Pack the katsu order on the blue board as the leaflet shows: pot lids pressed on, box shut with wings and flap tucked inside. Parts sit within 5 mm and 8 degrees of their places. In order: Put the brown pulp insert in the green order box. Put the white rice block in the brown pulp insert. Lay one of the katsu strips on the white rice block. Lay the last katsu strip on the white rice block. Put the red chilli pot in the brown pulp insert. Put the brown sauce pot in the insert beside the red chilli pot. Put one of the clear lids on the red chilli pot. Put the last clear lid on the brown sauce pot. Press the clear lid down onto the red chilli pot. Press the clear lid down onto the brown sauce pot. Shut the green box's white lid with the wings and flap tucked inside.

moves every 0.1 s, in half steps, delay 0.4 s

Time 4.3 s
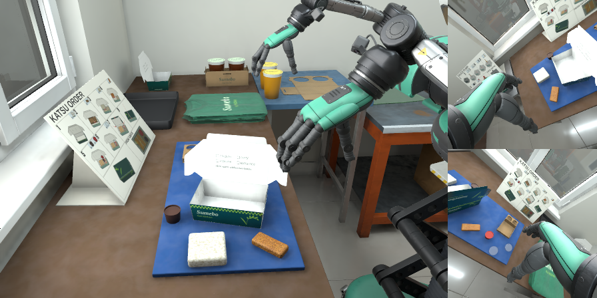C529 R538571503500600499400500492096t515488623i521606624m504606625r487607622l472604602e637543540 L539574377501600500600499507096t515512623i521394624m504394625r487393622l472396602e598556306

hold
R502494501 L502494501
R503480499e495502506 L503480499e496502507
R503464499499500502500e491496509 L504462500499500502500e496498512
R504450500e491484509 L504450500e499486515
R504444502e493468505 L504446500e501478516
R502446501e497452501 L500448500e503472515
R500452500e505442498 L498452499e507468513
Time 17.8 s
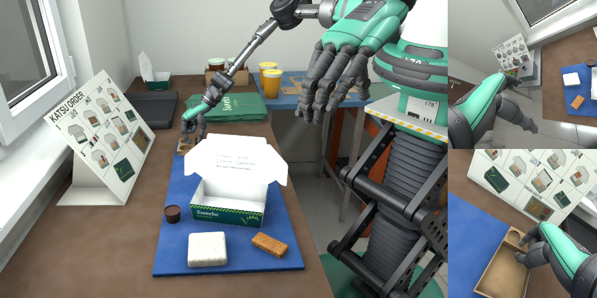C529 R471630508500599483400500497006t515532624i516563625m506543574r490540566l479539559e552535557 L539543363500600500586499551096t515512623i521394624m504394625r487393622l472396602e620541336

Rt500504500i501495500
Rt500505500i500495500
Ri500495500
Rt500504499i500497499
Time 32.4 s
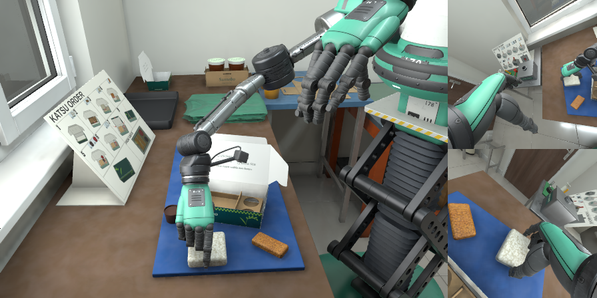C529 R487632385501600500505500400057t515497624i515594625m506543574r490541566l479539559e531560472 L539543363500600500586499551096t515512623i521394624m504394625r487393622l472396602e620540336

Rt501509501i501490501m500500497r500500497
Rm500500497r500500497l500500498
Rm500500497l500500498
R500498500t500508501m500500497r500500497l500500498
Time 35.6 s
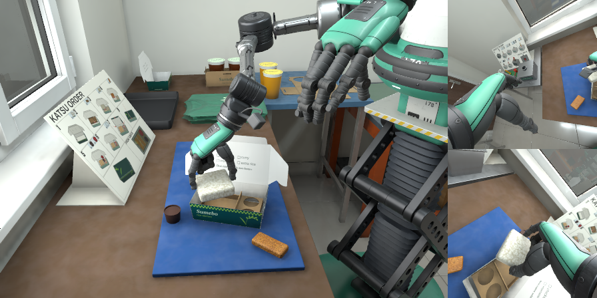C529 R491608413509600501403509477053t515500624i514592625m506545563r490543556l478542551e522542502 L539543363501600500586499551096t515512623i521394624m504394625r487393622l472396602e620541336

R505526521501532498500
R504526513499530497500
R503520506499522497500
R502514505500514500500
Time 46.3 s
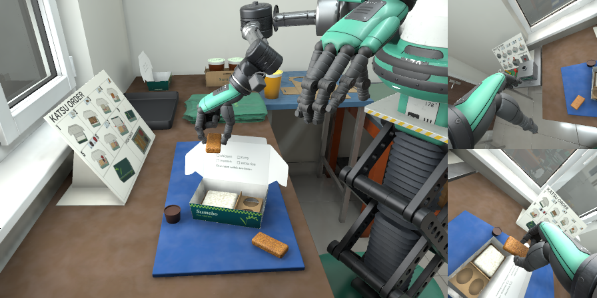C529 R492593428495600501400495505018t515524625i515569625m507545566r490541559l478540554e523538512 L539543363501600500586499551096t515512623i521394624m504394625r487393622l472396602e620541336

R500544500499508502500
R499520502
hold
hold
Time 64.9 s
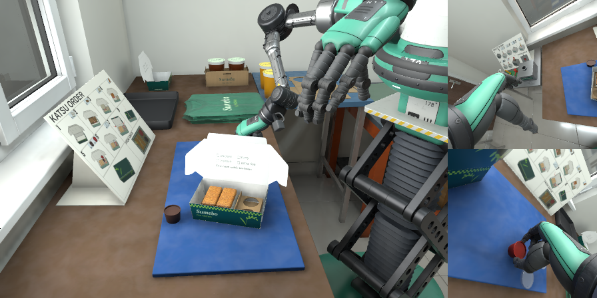C529 R516630481503598517401501512021t515520624i515571626m506543568r490540561l479540555e542543546 L539543363500600500586499551096t515512623i521394624m504394625r487393622l472396602e620540336

R494398481503484499500
R490394472503482499500
R486396461502482496500
R483402451502482496500
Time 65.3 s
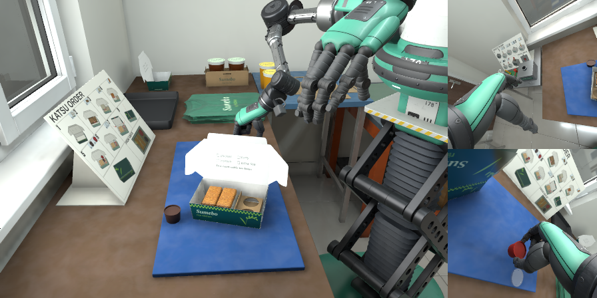C529 R515617481503598517400502508021t515521624i515571626m506543567r491541560l479540554e544539550 L539543363501600500586499551096t515512623i521394624m504394625r487393622l472396602e620540336

R482408439501480498500
R483418428501480498500e452486453
R484430418504480497500e442482434
R483446406503478499500
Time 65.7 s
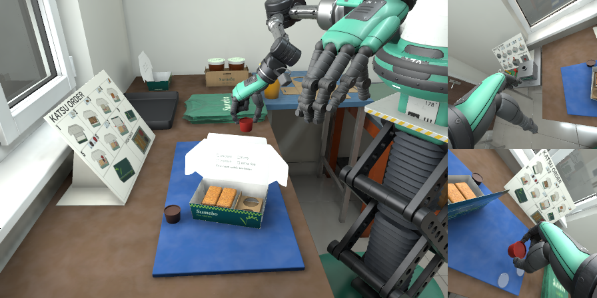C529 R513596474502598519400503495021t515521624i515571626m506543567r491541560l479540554e546535552 L539543363500600500586499551096t515512623i521394624m504394625r487393622l472396602e620540336

R488464397503478499500
R496492394501478498500
R502518395501478498500
R507548407501478498500e470514419
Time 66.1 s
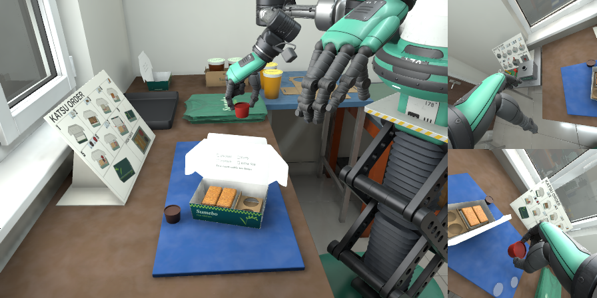C529 R510579459500598521402505480021t515521624i515571626m506543567r491541560l479540554e537532542 L539543363500600500586499551096t515512623i521394624m504394625r487393622l472396602e620541336

R509572421502480501500e478520433
R512592441500480500500e488532453
R516602456500480500500e495540466
R516608472500480500500e499542479
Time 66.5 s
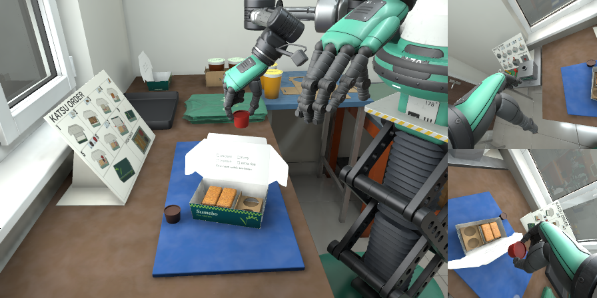C529 R509579437499597522407507465021t515521624i515571626m506543567r490541560l479540554e526532523 L539543363501600500586499551096t515512623i521394624m504394625r487393622l472396602e620540336

R515608483500482500500e503542486
R514602494501484498500e504540493
R511586501500486500500e505532498
R509564505500490500500
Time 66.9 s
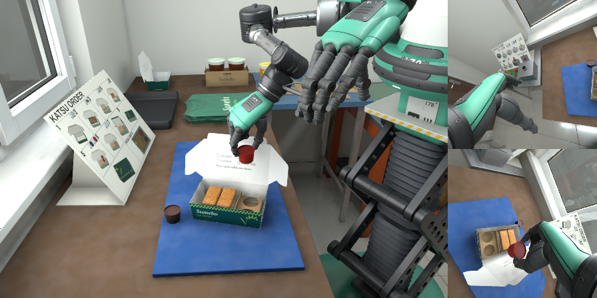C529 R511598425496597524413508452021t515521624i515571626m506543567r490541560l479540554e523538511 L539543363500600500586499551096t515512623i521394624m504394625r487393622l472396602e620540336

R507540504500494500500
R504520502
hold
hold
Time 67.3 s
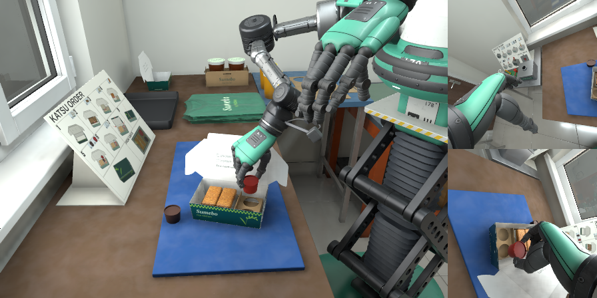C529 R514618423494597524419509443021t515521624i515571626m506543567r490541560l479540554e523545508 L539543363501600500586499551096t515512623i521394624m504394625r487393622l472396602e620541336

hold
hold
hold
hold
R502518501
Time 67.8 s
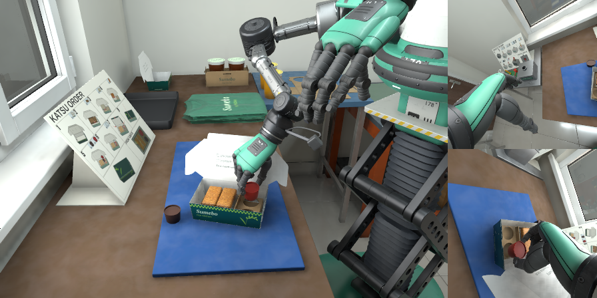C529 R514621424493597524420509441021t515521624i515571626m506543567r490541560l479540554e524548508 L539543363500600500586499551096t515512623i521394624m504394625r487393622l472396602e620540336

R502534501
R502538501
R500526500t501505499i500495499m500501500l500500499
R500516500t500502500i500498500m500501500l500500499
Rt500499500i500501500m500499500l500500501
Rt500499500m500499500l500500501
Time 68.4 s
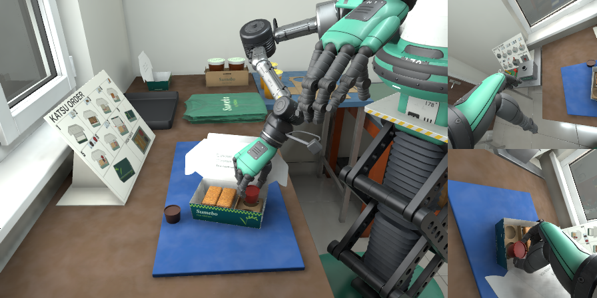C529 R514625424494597524420509441021t515521624i515571626m506543567r490541560l479540554e524549507 L539543363500600500586499551096t515512623i521394624m504394625r487393622l472396602e620541336

Rt500498500i500502500
Rt500497500i500502500
Rt500496500i500503500
hold
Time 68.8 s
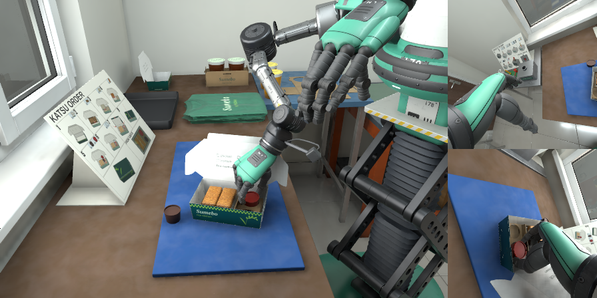C529 R514629424493597524420509441023t515520624i515572626m506544566r490541559l478540554e524551507 L539543363500600500586499551096t515512623i521394624m504394625r487393622l472396602e620541336

Rt499496500
Rt499496500
hold
hold
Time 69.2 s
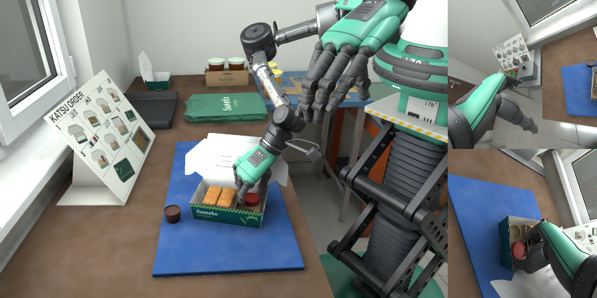C529 R514629424493597524420509441025t515518624i515574626m506543566r490541559l478540554e524551507 L539543363500600500586499551096t515512623i521394624m504394625r487393622l472396602e620541336

hold
hold
R500480500
R500462500t499495500i500504500m500500501r500500501
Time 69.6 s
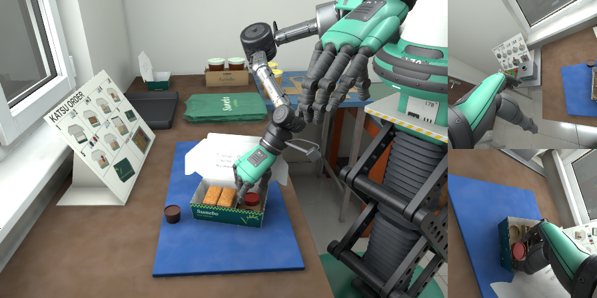C529 R514629424493597524420509441028t515516624i515576626m506543566r490541559l478540554e524551507 L539543363500600500586499551096t515512623i521394624m504394625r487393622l472396602e620541336

R496454498500498500500t500493500i500506500m500500504r500499503l500500502e494472508
R488458498500494500500t500498500m500500506r500498503e495474509
R466464492497486501500t501501500m500501505r500498503e498478512
R442470486497480501500m500501504r500500502l500500502e499480515
R419476483496472500500r499501503l501499503e498480512
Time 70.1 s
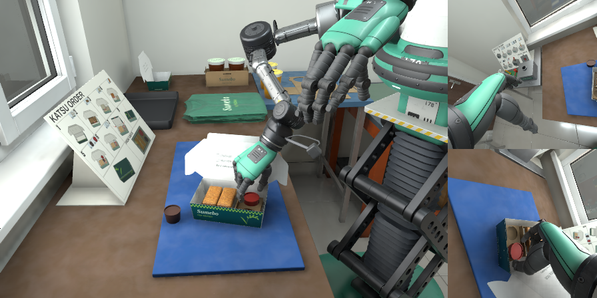C529 R514625423493597524420509441031t514513624i515576626m506543567r490541560l478540554e524550508 L539543363501600500586499551096t515512623i521394624m504394625r487393622l472396602e620541336

R404482482496466500500e499482511
R396488483495462502500e499486506
R396492484493462501500r500500501e497490496
R397504485494462499500e497498485
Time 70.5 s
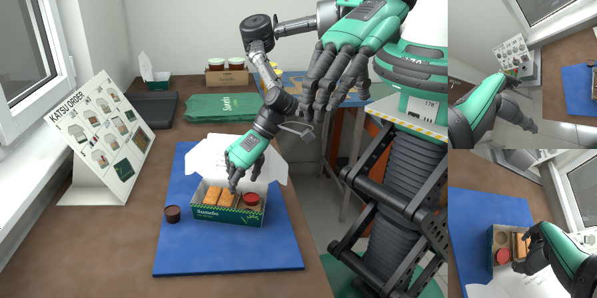C529 R508618422491597522425508434036t515512624i515581626m506543573r491539563l478540557e523545510 L539543363500600500586499551096t515512623i521394624m504394625r487393622l472396602e620540336

R399514486494464499500e497506471
R411524485493468501500e497514462
R429534488495474502500
R456536493496482503500
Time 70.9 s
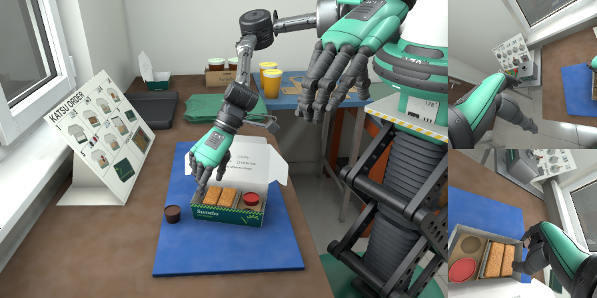C529 R487615418486598516444505417035t515512624i515582626m506544574r490540566l479539559e523542510 L539543363500600500586499551096t515512623i521394624m504394625r487393622l472396602e620541336

R475526496497490501500
R489514499
R498506499500498500500
R502502501
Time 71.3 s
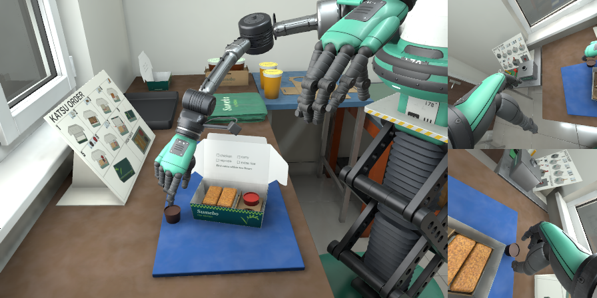C529 R468619414484598508465502406035t515512624i515582626m506544574r490540566l479539559e522544503 L539543363501600500586499551096t515512623i521394624m504394625r487393622l472396602e620541336

hold
hold
hold
hold
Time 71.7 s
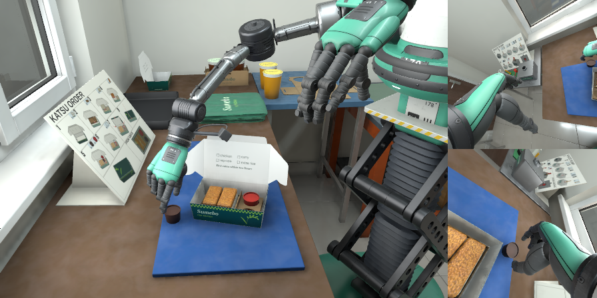C529 R465623414483598506470501405035t515512624i515582626m506544574r490540566l479539559e523547500 L539543363500600500586499551096t515512623i521394624m504394625r487393622l472396602e620541336

R498516499498500499500
R498532499496498500500
R499536497
R501528498
R501514498
hold
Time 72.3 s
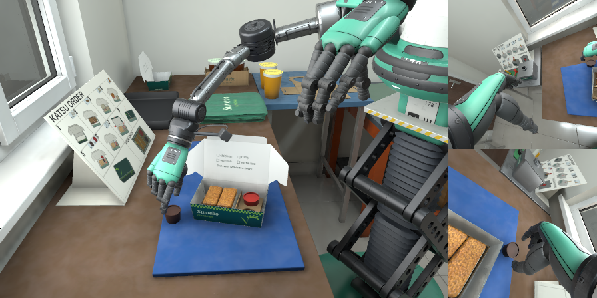C529 R465624414483598506470501405035t515512624i515582626m506544574r490540566l479539559e523548499 L539543363500600500586499551096t515512623i521394624m504394625r487393622l472396602e620541336

R500498500
Rt500503500i500497499
Rt500505500i500495499
Ri500495500
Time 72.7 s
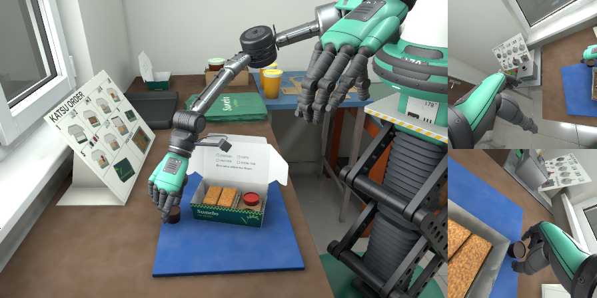C529 R465630413483599504471499404035t515512624i515582626m506544574r490540566l479539559e524552498 L539543363501600500586499551096t515512623i521394624m504394625r487393622l472396602e620541336

Rt500504500i500495500
Rt500504500i500496500
Ri500495500
Rt500504500i500495500
Rt500504500
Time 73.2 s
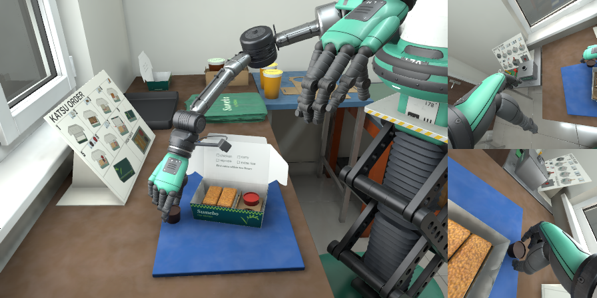C529 R465630413483598504470499404029t515516624i515577625m506544574r490540566l479539559e524552498 L539543363500600500586499551096t515512623i521394624m504394625r487393622l472396602e620541336

Rt500499500i500499500
Rt500503499i501496499m500500499r500501499
Rt500505499i501494499m500500497r500500497l500500497
Rt500506499
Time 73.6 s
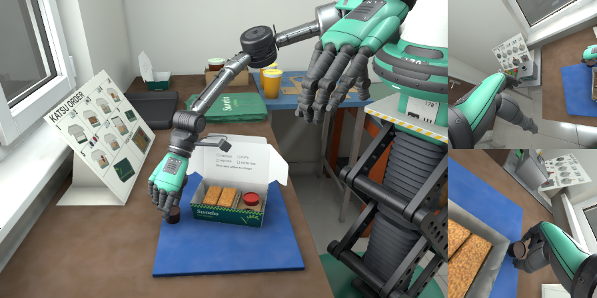C529 R465630413483598504470499404023t515520624i515572625m506544574r490540566l479539559e524552498 L539543363500600500586499551096t515512623i521394624m504394625r487393622l472396602e620541336

Rm500500497r500500497
Rm500500497r500500497l501501498
Rm500500497l501501498
R500498500m500500497r500501498l500501498
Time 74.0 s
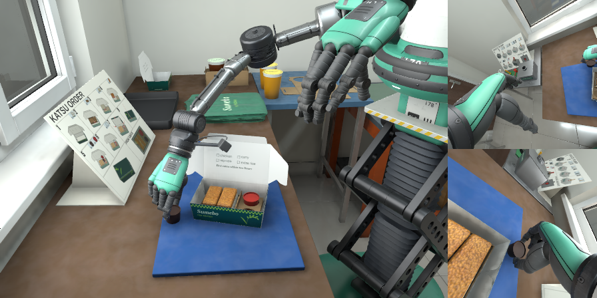C529 R465630413483598504470499404022t515520624i516571625m506544572r490540564l479539558e524552498 L539543363500600500586499551096t515512623i521394624m504394625r487393622l472396602e620541336

R500486500
R500474500500498500500
R502464501500488500500t501505499r500501499l500500499
R504464502503476499500
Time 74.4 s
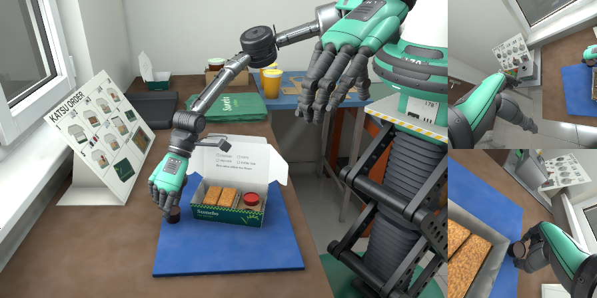C529 R465630413483598504470499404021t515520624i516571625m506544568r490540561l479540555e524552498 L539543363500600500586499551096t515512623i521394624m504394625r487393622l472396602e620541336

R505460503503468499500
R508458502503464499500
R510456503503462499500
R514458503503462499500e496486498
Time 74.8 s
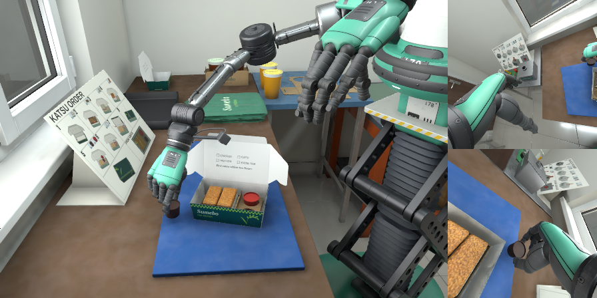C529 R465625413483598504476499403021t515521624i515571625m506544567r490541560l478541554e523550499 L539543363500600500586499551096t515512623i521394624m504394625r487393622l472396602e620541336

R518462505503462499500
R520464506504462502500
R522468505504462502500
R525470504503462499500
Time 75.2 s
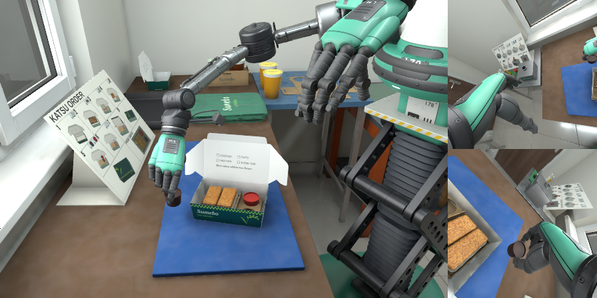C529 R467616414482598501502501400021t515521624i515571625m506544567r490541559l478541553e523549500 L539543363500600500586499551096t515512623i521394624m504394625r487393622l472396602e620541336

R527474505503462499500
R529476506503462499500
R533480506502462501500
R534484504502462501500
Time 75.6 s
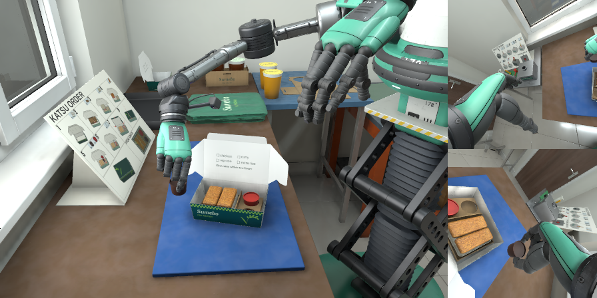C529 R471609415481598498529503404021t516521624i515571625m506544567r490541559l478541553e523546500 L539543363500600500586499551096t515512623i521394624m504394625r487393622l472396602e620541336

R533488506504462502500
R536490505504462502500e498490495
R537492503502462501500e498490495
R537496503503464499500
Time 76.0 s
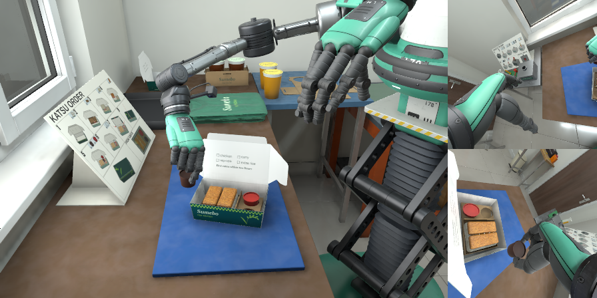C529 R477604415482598493555505416021t516521624i515571625m506544567r490541559l478541553e522546500 L539543363501600500586499551096t515512623i521394624m504394625r487393622l472396602e620541336

R537500503503462499500
R537502503502462501500
R535504502501462503500
R536508500501462503500
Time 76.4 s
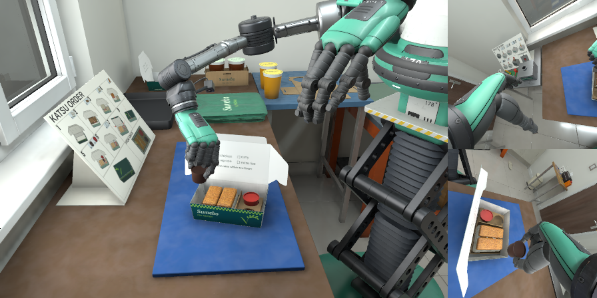C529 R485603416482598490575507435021t516521624i515571625m506544567r490541559l478541553e522544500 L539543363500600500586499551096t515512623i521394624m504394625r487393622l472396602e620540336

R536510500502462501500
R536512500502462501500
R534514500501462503500
R532518499501462503500e499500484
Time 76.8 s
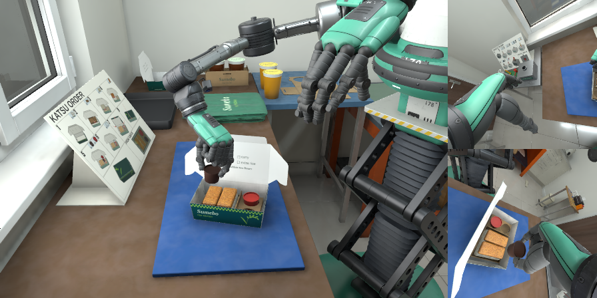C529 R492603417484598486590509458021t516521624i515571625m506544567r490541559l478541553e522545498 L539543363501600500586499551096t515512623i521394624m504394625r487393622l472396602e620540336

R530520498501462503500
R530522498501462503500
R531526496502462501500
R528528494502462501500
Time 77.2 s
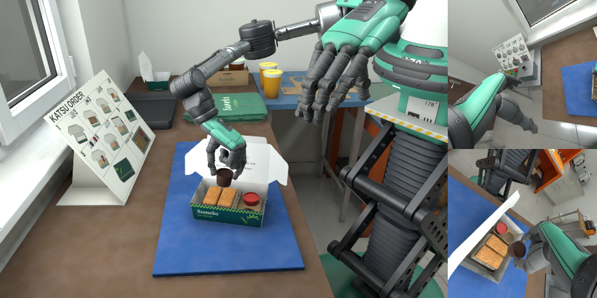C529 R499606416487598482598511484021t516521624i515571625m506544567r490541559l478541553e523546496 L539543363500600500586499551096t515512623i521394624m504394625r487393622l472396602e620540336

R524530492499462502500
R522534491499464502500
R520534492499466502500
R517532493501470503500
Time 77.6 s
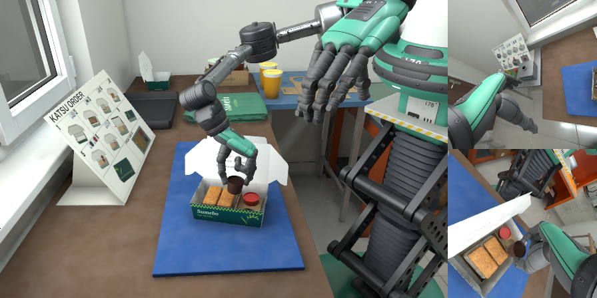C529 R506612416490597480599512512021t516521624i515571625m506544567r490541559l478541553e523547492 L539543363500600500586499551096t515512623i521394624m504394625r487393622l472396602e620541336

R510524494501478503500
R507516495499486502500
R504508497500492500500
R503502499
